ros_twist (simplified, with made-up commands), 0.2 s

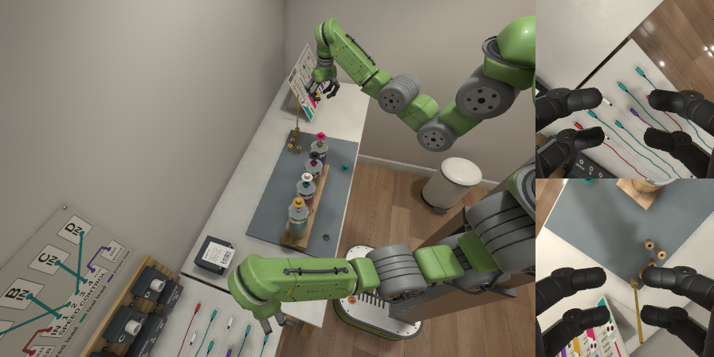R 529 -397 373, 0 0 -100, 78 62 0, 26, tips 19 -21 131, 18 21 130, -18 21 130, -18 -21 131. L 486 406 305, 0 0 -100, -71 71 0, 35, tips 18 25 130, 18 -25 130, -18 -25 130, -18 25 130. Base. Camera 388 485 1022, 27 -53 -81, -93 -34 -8

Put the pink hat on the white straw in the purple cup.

finished: true
